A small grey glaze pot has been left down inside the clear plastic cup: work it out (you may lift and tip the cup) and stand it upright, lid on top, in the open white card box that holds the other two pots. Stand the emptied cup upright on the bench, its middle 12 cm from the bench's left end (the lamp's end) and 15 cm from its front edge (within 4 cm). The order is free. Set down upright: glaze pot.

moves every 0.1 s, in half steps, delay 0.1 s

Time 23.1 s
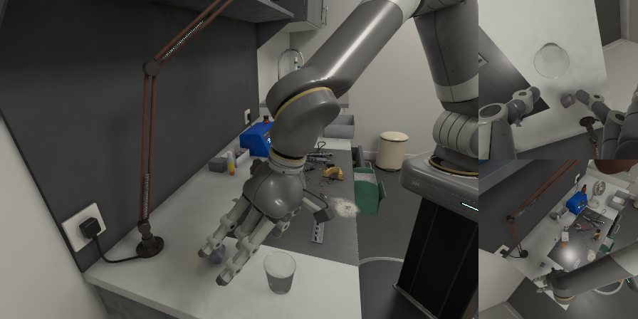C525 R505585343480598509423490437057t500458676i530624658m500539678r470621660e593475386

R477494518473518484500t500501500m500497500r500504496
R479494518473518484500t500505500i500499501m500493499r500502498
R479494520473518484500t500501500i500501499m500498500r500504496
R477494518471518487500t500505499i500499500m500494499r500503497
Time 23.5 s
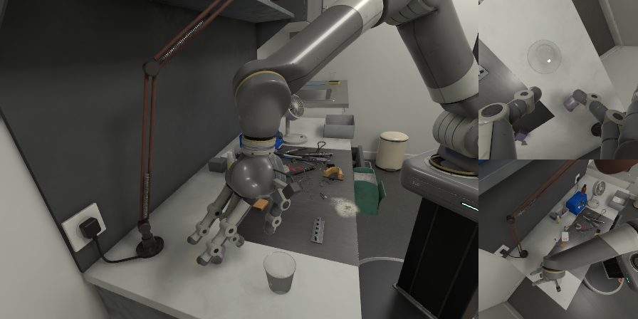C525 R500584346492599491414489451050t500461676i530623658m500534678r470619662e588478394

R477496520470518489500t500501500i500501499m500502500r500505496
R479500520470518489500i500503497
R477504520470518489500i500503497
R477508518470518491500i500504496r500504496
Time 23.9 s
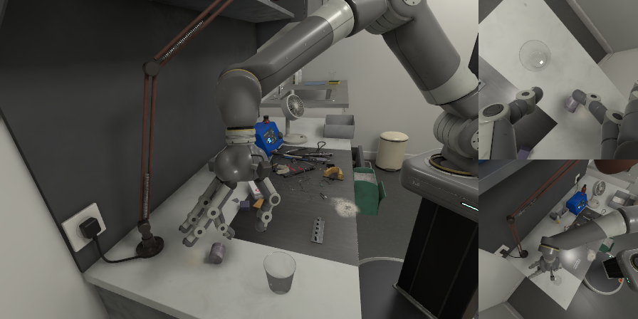C525 R495583350498596471407487465050t500462676i530622660m500535678r470622660e583482403

R477510520468518493500i500505496
R479510520469518495500i500505496r500503497
R477514522469518495500i500503497r500505496
R477514520467518497500
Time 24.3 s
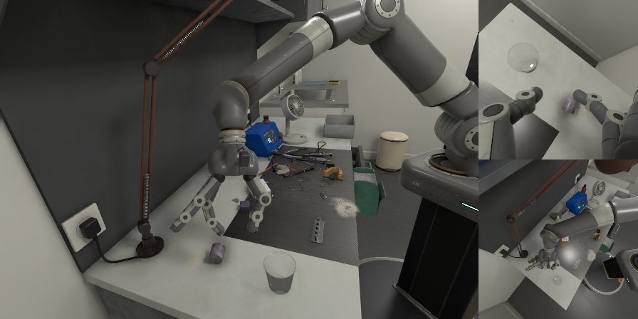C525 R490585354497586450403486481050t500462676i530625657m500536678r470622660e579486414

R477514520467518499500i500501499r500502498
R481514519467518499500i500503497
R481514517467516499500e494540572
R479514520468516501500
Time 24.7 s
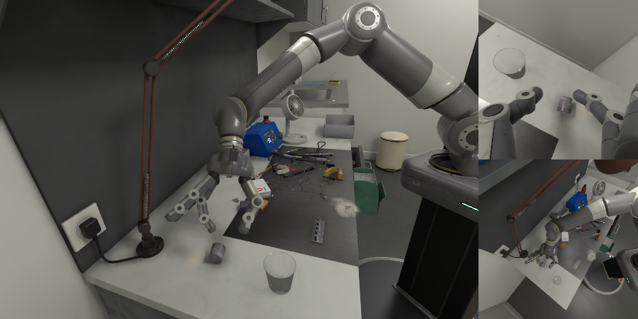C525 R485588357490572431401485498050t500462676i530623659m500536678r470625657e577493427

R479516520468518503500
R481518517468518505500
R482518515470518505500
R488522512473516507500
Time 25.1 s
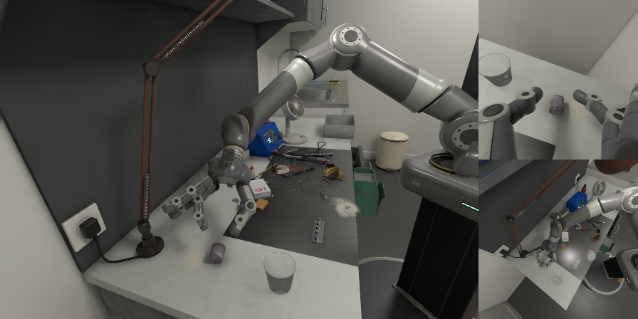C525 R480591361479554419402484514050t500462676i530622659m500536678r470625657e576503442

R491526508475514506500
R495526507479512506500
R499522504483510505500
R500512502490506504500
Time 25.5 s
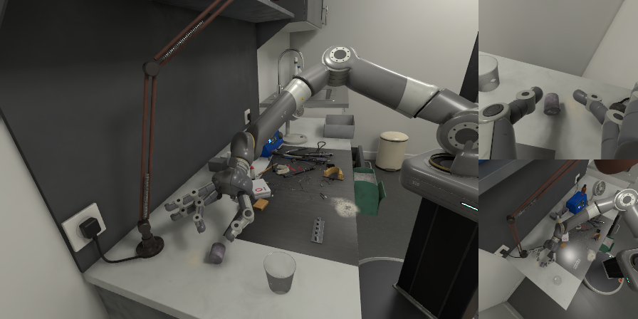C525 R478596363469539413405483527050t500462676i530622659m500536678r470625657e577516455

R500504500496502501500
hold
hold
R502518498
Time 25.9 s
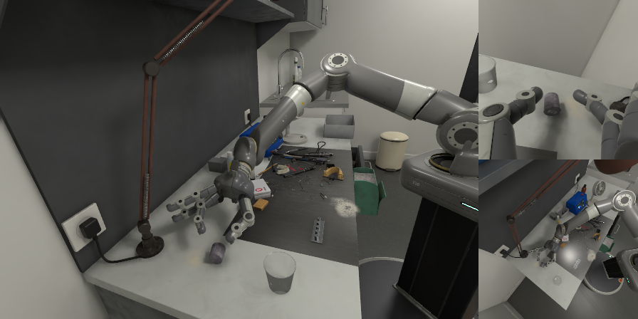C525 R478596363467535413406483529050t500462676i530622659m500536678r470625657e578521459

R502536498
R502544498500502500500
R502542498t500503500i500502498m500497500
R502536498t500502500r500498501
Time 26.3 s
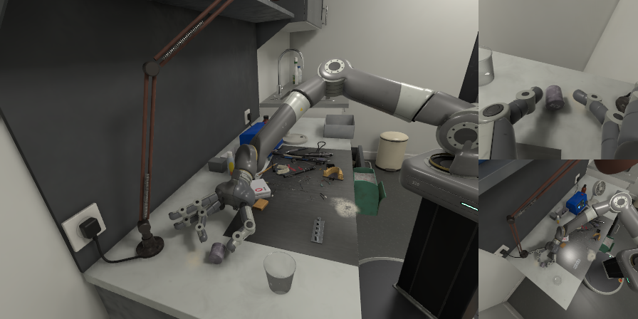C525 R478604362466535413406483530050t500462676i530622659m500536678r470625657e576525460

R500530498t500503500r500500499
R502518500i500502498m500497500r500499501
Rt500500501i500503497m500501500r500502499
Rt500501500i500505496m500501500
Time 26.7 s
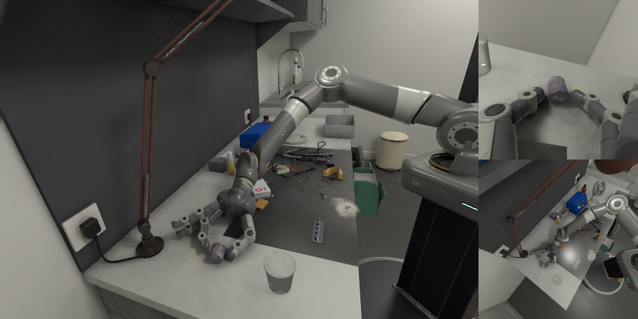C525 R478609362466535413406483530045t500464676i530621660m500532677r470624657e575530461

Rt500504500i500504496m500497501
Rt500505500
Rt500505500m500496500
Rt500505500m500495500
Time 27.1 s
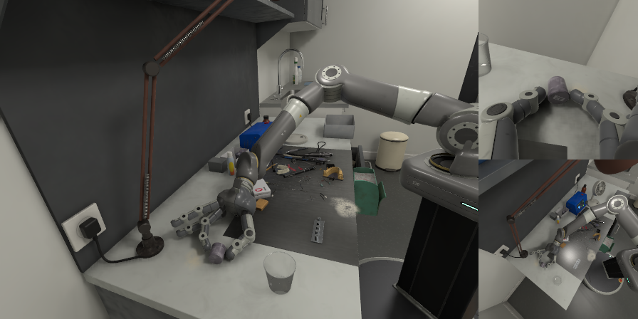C525 R478609362466536413406483530039t500468676i530624657m500530678r470625657e575530461

Rt500505500m500495500
Rt500505500m500495500
Rt500502499i500499501m500496498r500499501
Rt500503499i500495505m500493498r500496504
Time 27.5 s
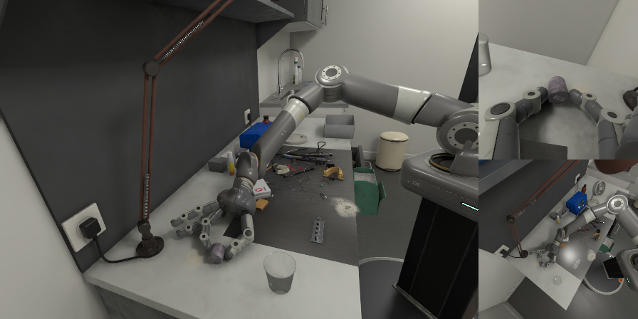C525 R478609362466536413406483530034t500471676i530625657m500528679r470625657e575530461

Ri500493506r500493506
Rt500505498i500493506m500493498r500492506
R500496500i500493506r500494505
R500474500t500505499i500492506r500493505
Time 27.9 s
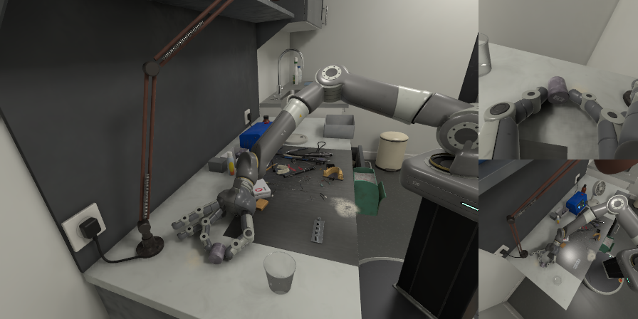C525 R478609362466536413406483530033t500471676i530618663m500527678r470617663e575530461

R500450500i500495504r500493505
R500432500i500498501r500496502
R500430500i500499500r500496502
R500456498i500500499r500496502
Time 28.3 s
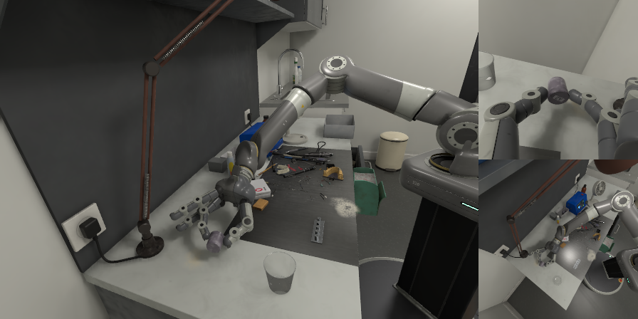C525 R478598362466536413406483530033t500471676i530612668m500527678r470610668e577523460

R500486498i500497502r500495503
R500500500i500494504
hold
hold
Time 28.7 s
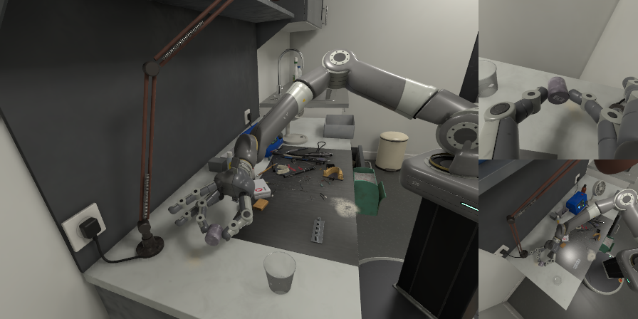C525 R478594362466536413406483530033t500471676i530609669m500527678r470606670e579519459

hold
R502496522508490499500
R505490544518482497500
R508484558524476496500
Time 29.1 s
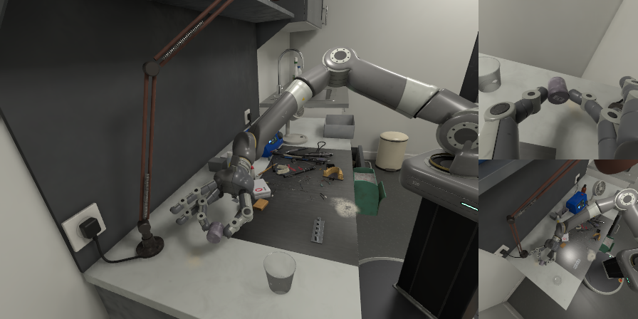C525 R479594366470539413405483525033t500471676i530605671m500527678r470605671e578517458

R510484561526474496500
R509484563526474496500
R509484563526472498500
R510484561528472499500
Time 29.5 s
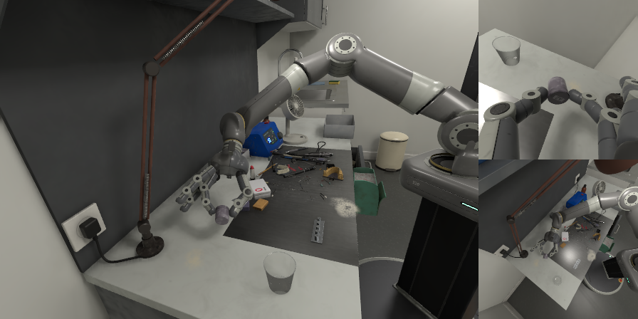C525 R482591379487555418402483503033t500471676i530605671m500527678r470605671e578508450

R510484561529472501500
R510484561527472504500
R511486563527472504500
R510486561527474506500
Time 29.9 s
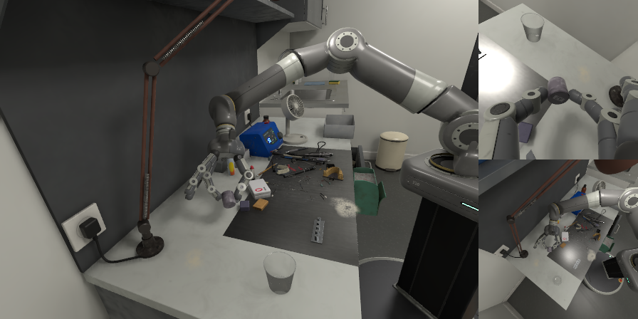C525 R484588393502571429404482480033t500471676i530605671m500527678r470605671e576505445

R510484561526474508500
R512484561526472508500
R513486563524472510500
R512486561524472512500
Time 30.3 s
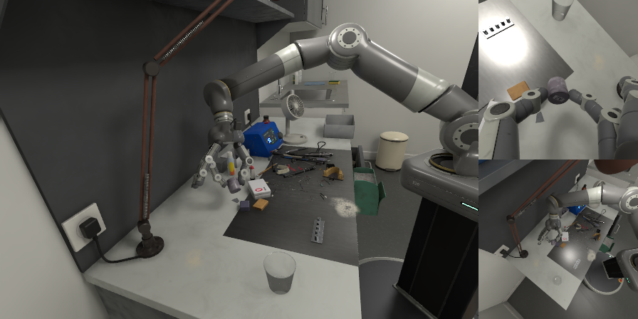C525 R487585407509583445411482458033t500471676i530605671m500527678r470605671e576503441

R511488565524472512500
R509488565522472512500
R507492568521472515500
R506494572521472515500
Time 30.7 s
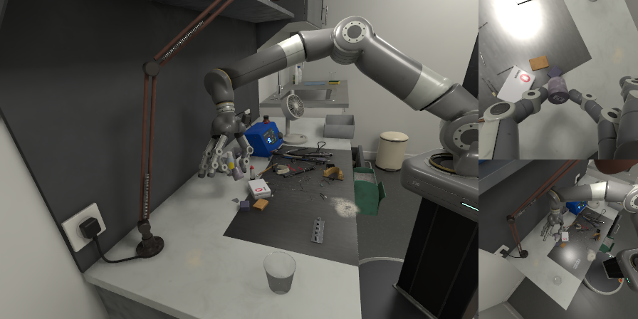C525 R489583421510592461424482438033t500471676i530605671m500527678r470605671e578499440

R504494574521474515500
R502496575519474517500
R504496574517472517500e527486518
R505498576517472517500
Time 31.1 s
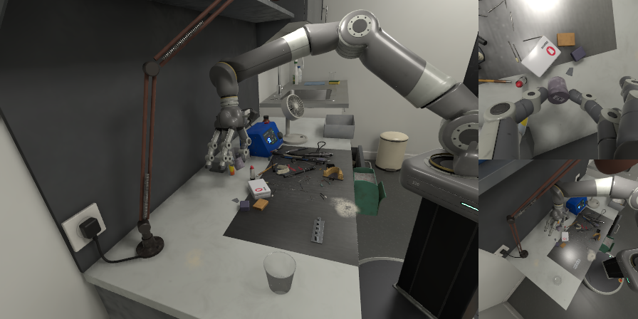C525 R490582438504597476441484421033t500471676i530605671m500527678r470605671e582495441

R505500576515472520500
R504496574513472520500
R507496576512474520500
R505498576510474523500
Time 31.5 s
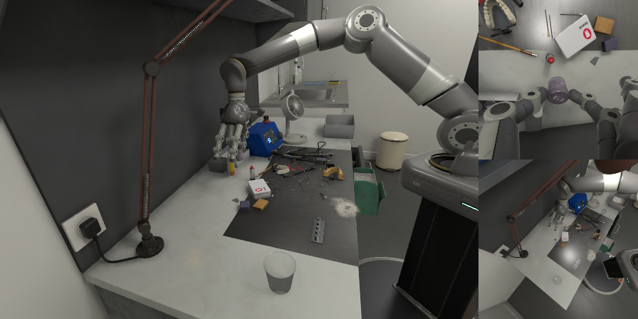C525 R491582455494599487461486409033t500471676i530605671m500527678r470605671e589492446

R505498576510472523500
R503498579508472523500
R499500579506474523500
R488504587504476522500
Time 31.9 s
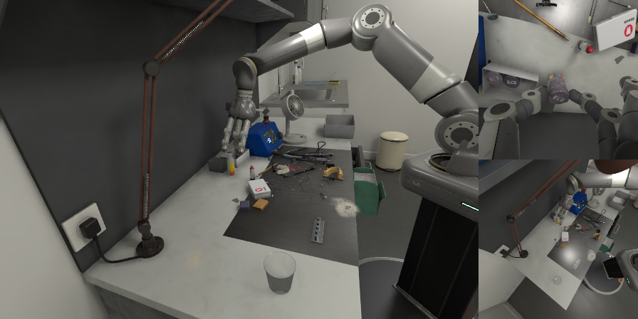C525 R491582472479597490484487402033t500471676i530605671m500527678r470605671e597491453

R477506591503478520500
R466516585502482514500e486562547
R459522572501488508500e468570538
R463530555501494504500
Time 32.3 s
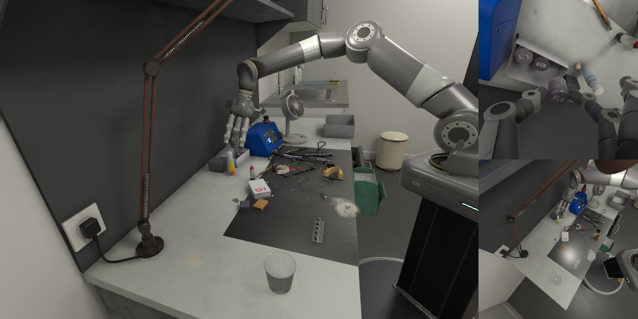C525 R486584491470595488501488401033t500471676i530605671m500527678r470605671e598501463

R470532538501496504500
R485520519
hold
R500498500
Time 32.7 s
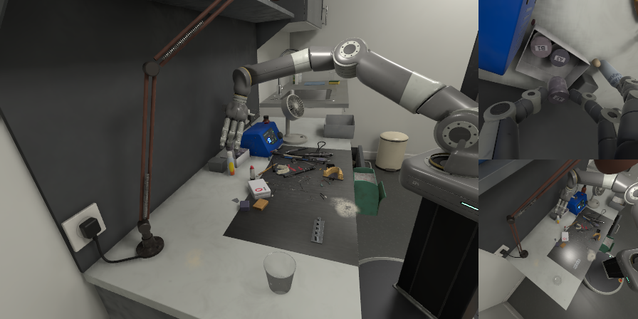C525 R480589498468594487504487401033t500471676i530605671m500527678r470605671e592512466

hold
R500504500
R502518500500500502500
R504536501501500504500
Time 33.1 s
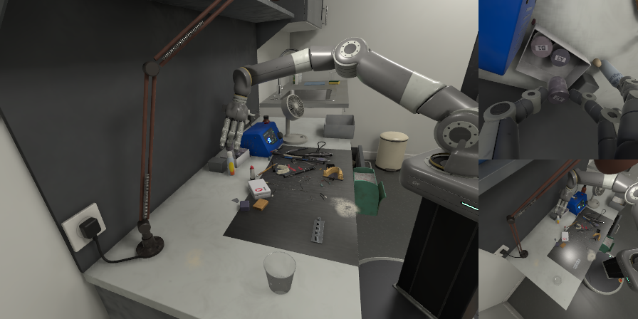C525 R480590498468594487504488401033t500471676i530605671m500527678r470605671e592512467

R504544501501502504500
R504540499501502504500
R504532497
R504526497
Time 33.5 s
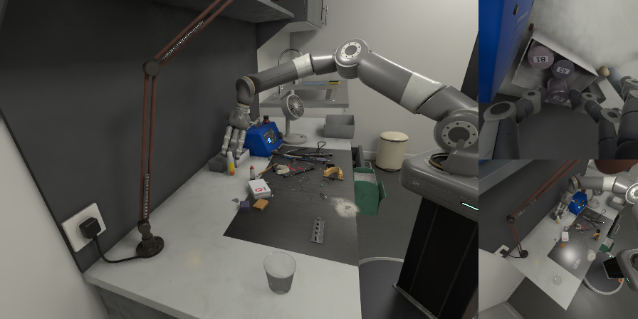C525 R481598498465593488504489401032t500472676i530605671m500527678r470605671e594513469

R501530496
R499528496
R502514498
R502510498
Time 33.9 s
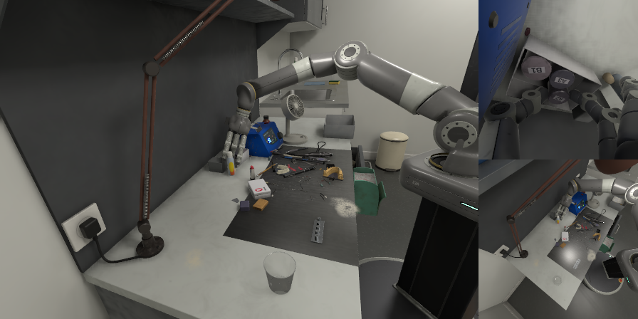C525 R481603498465593488504489401033t500472676i530605671m500528678r470605671e594514470

hold
R500502500
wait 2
Rt500502499m500497499
Rt500499500m500499500
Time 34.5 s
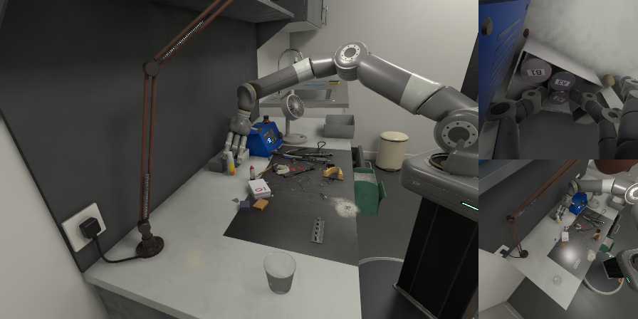C525 R481604498465593488504489401034t500471676i530605671m500528678r470605671e594515470

Rt500498500m500501500
Rt500497500m500503500
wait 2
R500490500t500498500m500499500
R500472500m500499500
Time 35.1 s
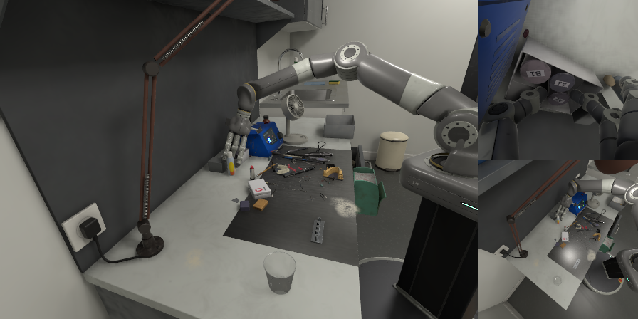C525 R482604498465593488504489401038t500469676i530605671m500530678r470605671e594515470

R502448498
R507430495500500502500
R521424492503504504500t500491500i500508495m500508500r500508495
R542426485503510508500t500483500i500513491m500517500r500513491
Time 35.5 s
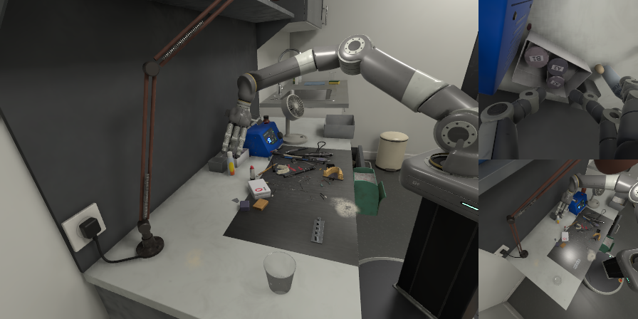C525 R483592497464593489503489401039t500467676i530606671m500530678r470605671e596510468

R557436476506514511500t500476500i500514490m500524500r500514490
R568454472510516512500t500478500i500511491m500522500r500511492
R574470469510518512500i500507494r500507494
R576478469510518512500i500504496r500504497
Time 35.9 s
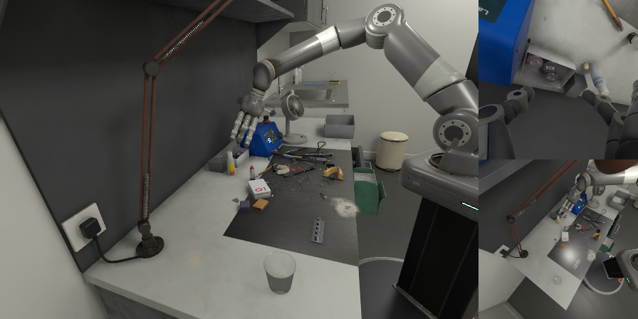C525 R495580492455589499492495400087t500444676i530621660m500554678r470622660e612491462

R572482470510518512500r500502498
R562486471508516511500i500502499e547440427
R549490478507512507500e529454432
R527494491r500502498e514476461
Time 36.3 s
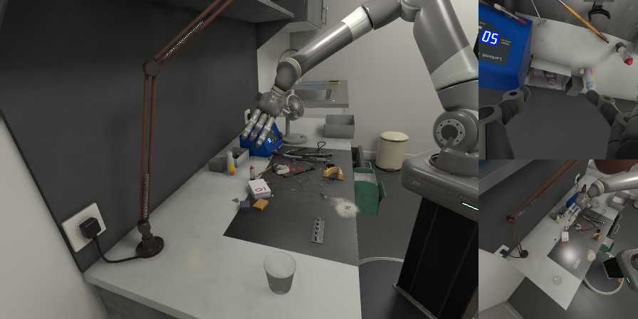C525 R510576486448584512479502402095t500440676i530625657m500558678r470621660e627475447

Rr500503497
hold
hold
Rr500503497
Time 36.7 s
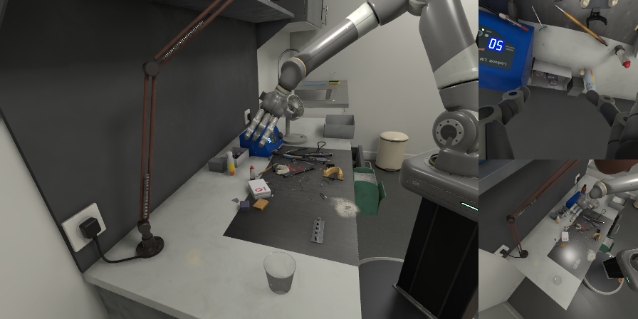C525 R512576486448584514478502402095t500439676i530625657m500558678r470620662e629472442

R500500498
Rr500503497
Rr500503497
Rr500503497
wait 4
Rr500506495
hold
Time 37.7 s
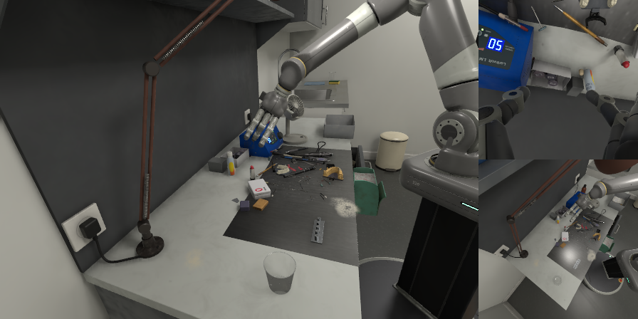C525 R512576485448584514478502402095t500439676i530625657m500558678r470616665e629472442

hold
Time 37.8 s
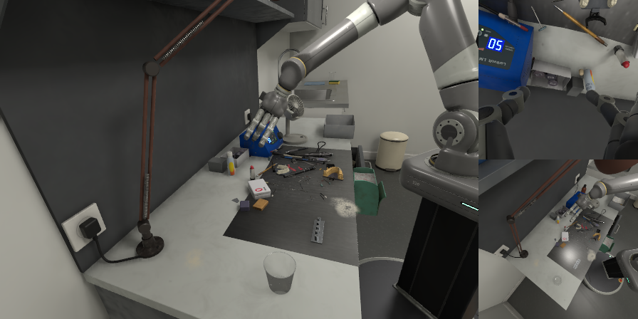C525 R512576485448584514478502402095t500439676i530625657m500558678r470617664e629472442

Rr500505496
Rr500505496
Rr500505496
Rr500504496
hold
Rr500503497
hold
hold
Rr500504496
Rr500504496
hold
Rr500503497
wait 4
Rr500503497
done
